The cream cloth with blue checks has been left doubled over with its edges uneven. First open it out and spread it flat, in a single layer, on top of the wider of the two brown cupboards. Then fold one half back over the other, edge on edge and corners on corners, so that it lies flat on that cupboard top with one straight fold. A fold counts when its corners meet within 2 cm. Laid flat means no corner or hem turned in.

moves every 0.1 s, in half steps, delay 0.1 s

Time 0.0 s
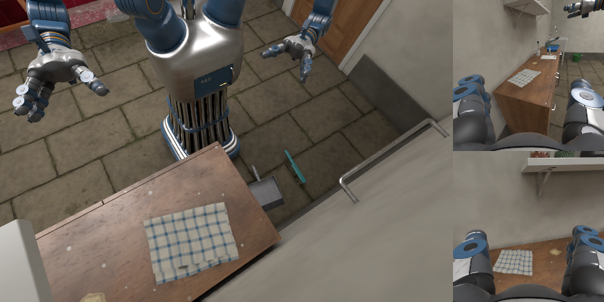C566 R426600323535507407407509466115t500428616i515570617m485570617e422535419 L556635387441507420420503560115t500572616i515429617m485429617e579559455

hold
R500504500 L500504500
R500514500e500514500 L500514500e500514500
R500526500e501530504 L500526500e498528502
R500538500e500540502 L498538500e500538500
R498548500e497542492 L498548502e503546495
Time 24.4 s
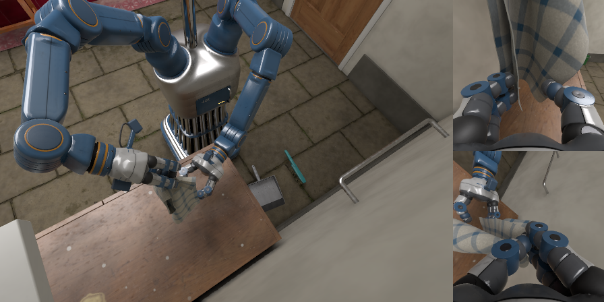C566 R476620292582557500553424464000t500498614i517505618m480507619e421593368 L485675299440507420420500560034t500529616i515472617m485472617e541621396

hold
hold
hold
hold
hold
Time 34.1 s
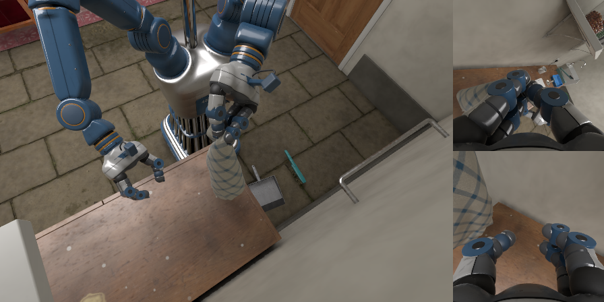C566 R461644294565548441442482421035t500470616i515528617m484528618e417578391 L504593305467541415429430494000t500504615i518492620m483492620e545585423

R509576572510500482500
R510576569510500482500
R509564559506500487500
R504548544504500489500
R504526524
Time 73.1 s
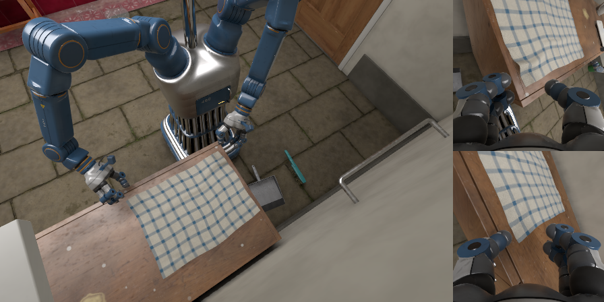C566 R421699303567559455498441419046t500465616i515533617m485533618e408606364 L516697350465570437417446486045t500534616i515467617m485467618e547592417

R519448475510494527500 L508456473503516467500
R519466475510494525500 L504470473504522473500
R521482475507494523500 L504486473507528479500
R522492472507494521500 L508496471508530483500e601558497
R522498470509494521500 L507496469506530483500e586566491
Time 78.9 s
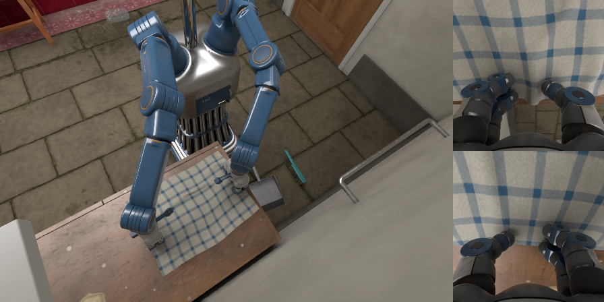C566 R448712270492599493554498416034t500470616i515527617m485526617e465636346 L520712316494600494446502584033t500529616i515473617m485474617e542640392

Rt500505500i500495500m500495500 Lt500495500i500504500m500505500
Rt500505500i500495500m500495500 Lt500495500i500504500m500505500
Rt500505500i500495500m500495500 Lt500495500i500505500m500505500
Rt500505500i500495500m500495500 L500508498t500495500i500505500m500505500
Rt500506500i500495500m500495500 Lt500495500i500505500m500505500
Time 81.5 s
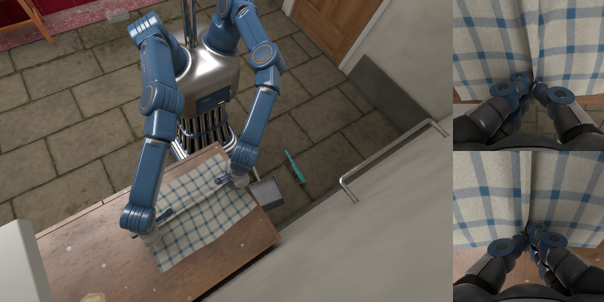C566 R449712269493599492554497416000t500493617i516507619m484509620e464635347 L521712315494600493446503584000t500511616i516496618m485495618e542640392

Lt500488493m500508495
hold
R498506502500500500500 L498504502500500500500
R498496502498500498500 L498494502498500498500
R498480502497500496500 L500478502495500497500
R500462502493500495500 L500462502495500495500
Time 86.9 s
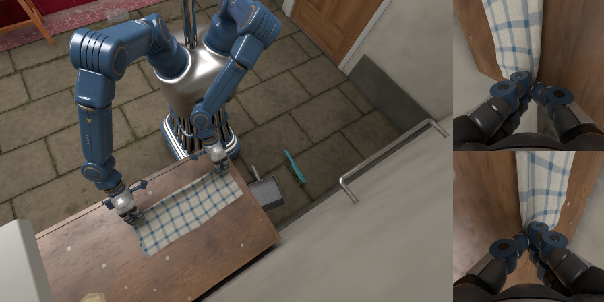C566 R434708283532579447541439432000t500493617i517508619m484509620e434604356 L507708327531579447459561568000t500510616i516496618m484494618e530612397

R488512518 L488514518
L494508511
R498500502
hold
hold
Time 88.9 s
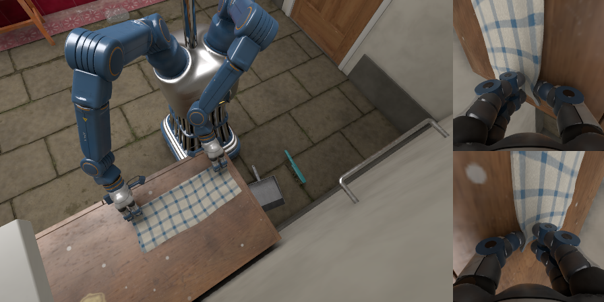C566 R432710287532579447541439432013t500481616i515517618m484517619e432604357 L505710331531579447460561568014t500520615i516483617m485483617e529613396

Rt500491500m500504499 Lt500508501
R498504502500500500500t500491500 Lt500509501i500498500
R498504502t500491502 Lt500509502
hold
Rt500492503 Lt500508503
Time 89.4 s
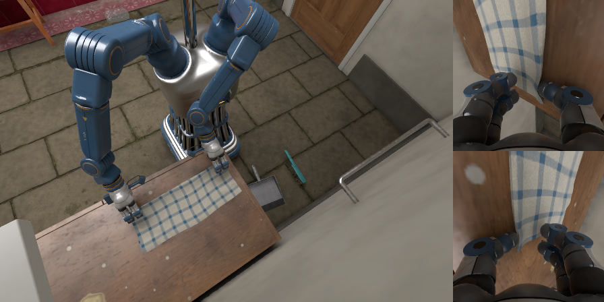C566 R432710287532579447541438433028t500474614i515525617m485525617e432604357 L505710331531579447459562568028t500525614i515475617m485474617e529613397

R497506505t500492503 L499504504t500508503
Rt500492503 L497504507t500508504
R497506507t500491503 Lt500508504
Rt500491504 L497508505
R497508505 L497508505t500508503
R495508507 L497508507t500509503
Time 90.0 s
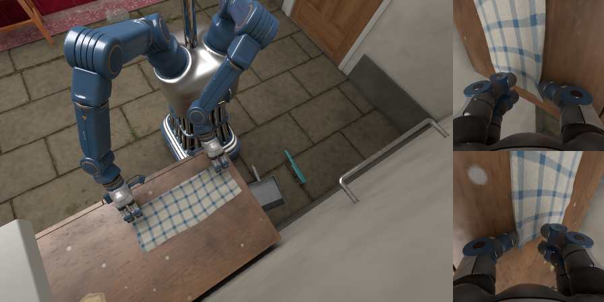C566 R432709287532579447541438433030t500473615i515526617m485525617e432604357 L505709332531579447459562567029t500526616i515475617m485474618e529612397

R493508509 L495508509
R488508518 L490506516
R485506524 L485504524
R482502529 L482500529t500510502
R480492531 L482492531
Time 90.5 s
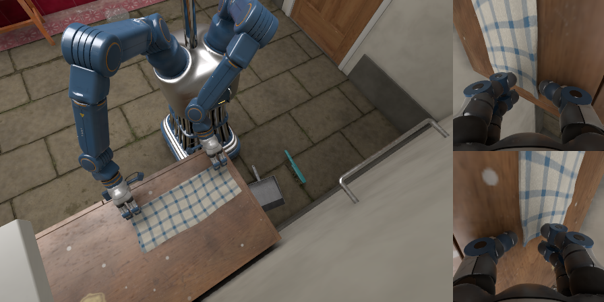C566 R430709290532579447541438433030t500473616i515526617m485525617e431602358 L503709335531579447459562568029t500527616i515475617m485474618e528611397

R479476533 L483476533
R480462531501502496500 L489464534498498502500t500505501
R487464522506510487500t500504499 L502468526494496513500t500496499
R492474511513518480500t500507498 L515478516491492524500t500493498
R494478503517522475500 L522484511492492529500t500493498
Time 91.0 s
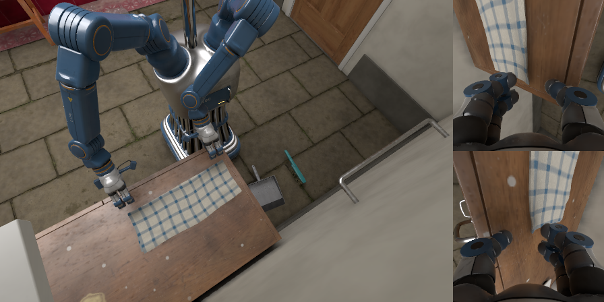C566 R425702298533578448535438430037t500466618i515526617m485525617e427595364 L500703343528579446456561566038t500535618i515475617m485474618e529604402

R494476501514522474500 L524484513490492530500t500495499
R493476505514522474500 L524484515490492530500
R493476505517522475500 L524484513490492530500
R494476501515520476500 L526486510490492528500
R494476501514520474500 L527488508490490528500
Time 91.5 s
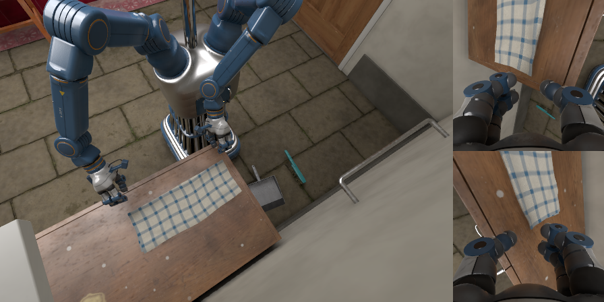C566 R423696299541577452505445416030t500472616i515526617m485525617e426593366 L506698346511579440435551556030t500527616i515475617m485474618e544599409

R492478501514522474500 L531490506490490530500
R492480499514522474500 L535494503490492530500
R492482499515522476500 L538500498488492530500
R492484499515522476500 L540504494488492530500
R492482499514520474500 L542506494490492528500
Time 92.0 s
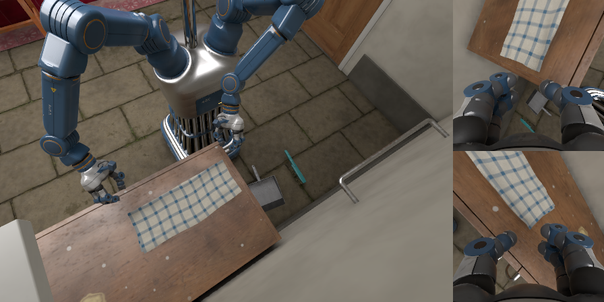C566 R421690299550573453475460412030t500473616i515526617m485525617e424593367 L516696348495573432418536545030t500527616i515475617m485474618e563602417

R492484499514520474500 L542506494490492528500
R492484497514522474500 L542504494488492530500
R492482497515522476500 L542504496488492530500
R490482498515522476500 L542504496488492530500
R490484498515520476500 L538504494490492528500
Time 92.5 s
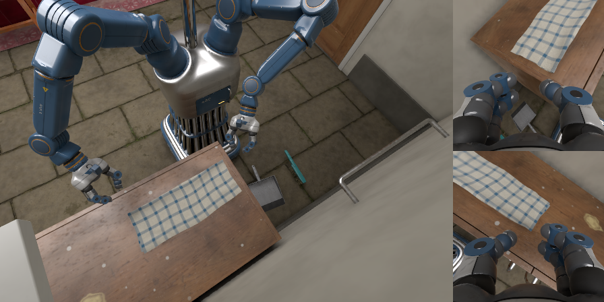C566 R419686298557567452449483415030t500473616i515526617m485525617e422594367 L527698346482563424408515535030t500527616i515475617m485474618e582616428

R494486499513516480500 L532504495491494522500
R496490501508512485500 L524502496492496517500
R496494501503506492500 L514500500
hold
L498500500
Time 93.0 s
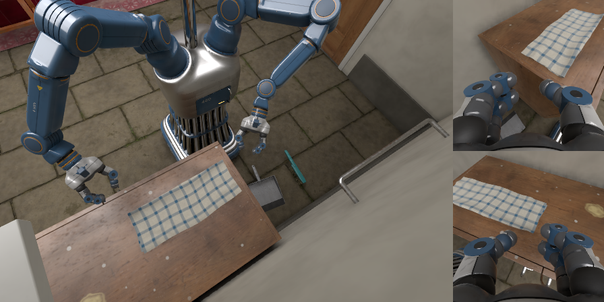C566 R417682298561561450437500422030t500473616i515526617m485525617e420595367 L535699345475553419405500530030t500527616i515475617m485474618e593629438

L498500500500498500500
hold
hold
R500500500 L506512487492504503500
L516526473485508506500
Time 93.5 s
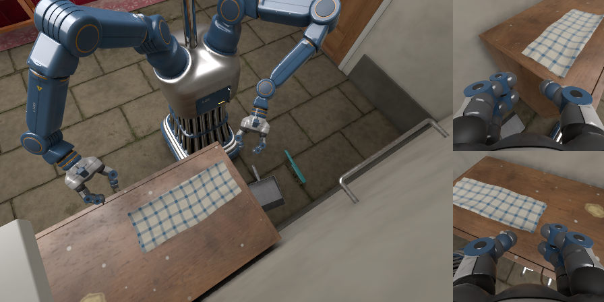C566 R417683298561561450437500422030t500473616i515526617m485525617e420595367 L535699345475553419404500529030t500527616i515475617m485474618e593629437

L527536464479510509500
L530542457473510512500
L530544455471510512500
L528546455471512512500
L522546460475510510500
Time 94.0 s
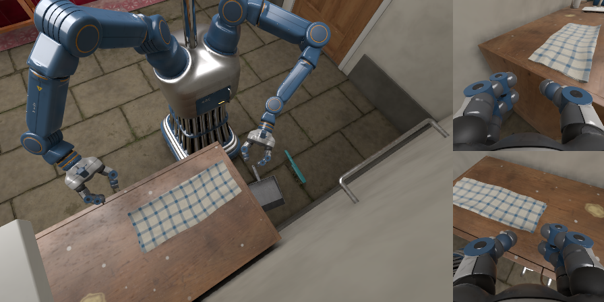C566 R417683298561561450437500422030t500473616i515526617m485525617e420595367 L541709335464533413407499538030t500527616i515475617m485474618e597663444

L517548463477508509500
L513550464479508509500
L509552466481508509500
L504544473483506509500e433572482
L501534482487504506500e458534476
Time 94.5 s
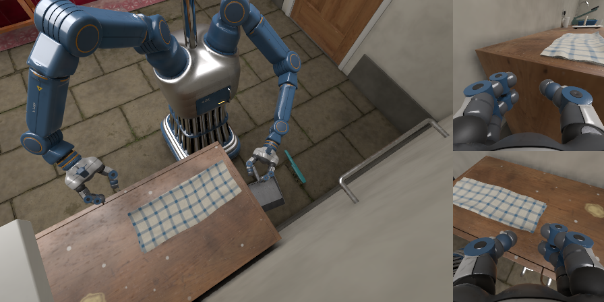C566 R417683298561561450437500422030t500473616i515526617m485525617e420595367 L546723324454511412412499547030t500527616i515475617m485474618e580700447

L502516490492502503500e481512483
Le493504495
hold
hold
R498494502t500498500i500503500m500503500 L505486518504496497500t500502500i500497500m500498500
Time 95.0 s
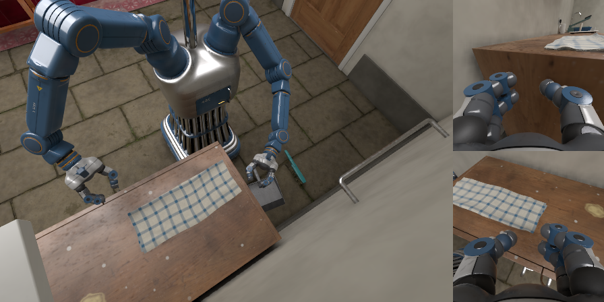C566 R417683298561561450437500422030t500473616i515526617m485525617e420595367 L546727321451504413413500549030t500527616i515475617m485474618e574705443

R497488507t500492500i500508500m500509500 L509472535510494497500t500508500i500492500m500492500
R496482511t500487500i500514500m500514500 L514460553514492496500t500513500i500486500m500487500
R494480511t500483500i500518500m500518500 L513450561517488493500t500517500i500482500m500483500
R494480511t500486500 L509444563519486493500t500514500m500485500
R494478511 L503440564519488493500
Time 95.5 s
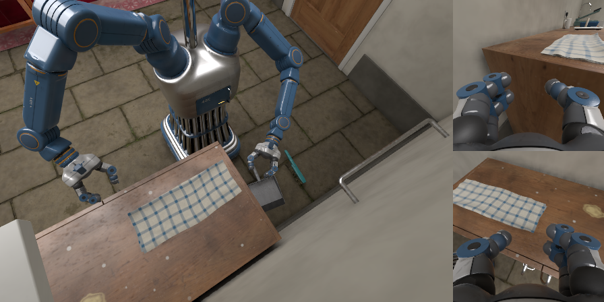C566 R416679300561561450437500422051t500462616i515536618m485536618e420593369 L549719332458514410409499542050t500537616i515464618m485464618e588693454

R494478511 L497434561521488493500
R494478511 L492430558523486493500
R492478511 L490428558523486493500
R492478513e501492508 L488428556521486491500i500499500e510354502
R494478513e497486519 L488428556521486491500
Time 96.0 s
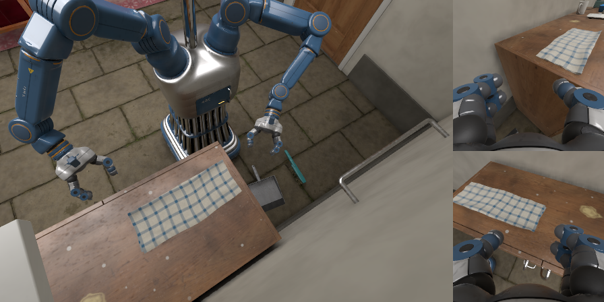C566 R415673303561561450437500422069t500453616i515545617m485545617e419589374 L548701349472535411404497528069t500546616i515455617m485455618e602655459

R496478511 L488428554521486493500
R491480509 L489438546517488493500
R495484507 L491452534514492496500
L496472515508496499500
R500498502 L498490502
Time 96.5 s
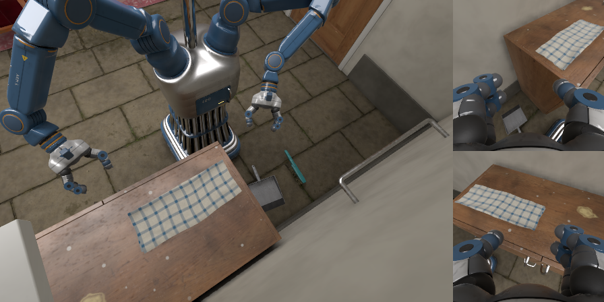C566 R413668305561561450437500422069t500453616i515545617m485545617e418586378 L546684363486552416401500516069t500546616i515455617m485454618e597620462

hold
hold
L498498500
hold
hold
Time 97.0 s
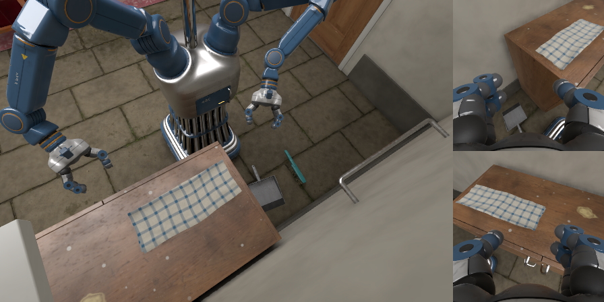C566 R413668306561561450437500422069t500453616i515545617m485545617e418585378 L546683363487553416401500516069t500546616i515455617m485454618e596617462

hold
hold
hold
hold
hold
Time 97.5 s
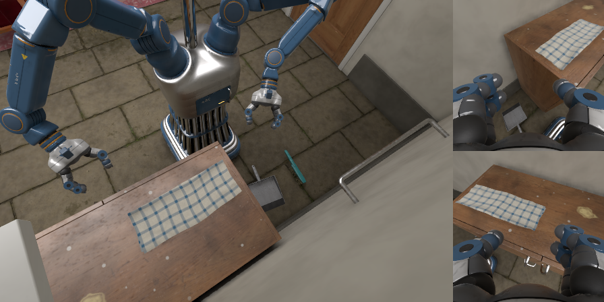C566 R413668306561561450437500422069t500453616i515545617m485545617e418585378 L545683363487553416401500516069t500546616i515455617m485454618e596617461

done
